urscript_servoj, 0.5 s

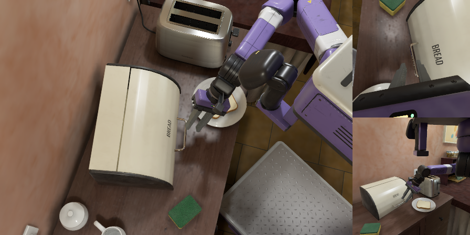R joints 40 79 -104 142 63 -59 149, 586 267 91, 3 53 -85, 67 62 41, 28. Torso joints 423. Camera 328 632 1266, 25 -27 -93, -69 -73 3
servoj([0.6913, 1.3830, -1.8067, 2.4737, 1.0957, -1.0379, 2.5957])
rq_move(189)
set_torso([0.423])

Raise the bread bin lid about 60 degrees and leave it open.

servoj([0.7039, 1.2211, -1.9567, 2.4522, 0.7222, -0.9952, 2.6158])
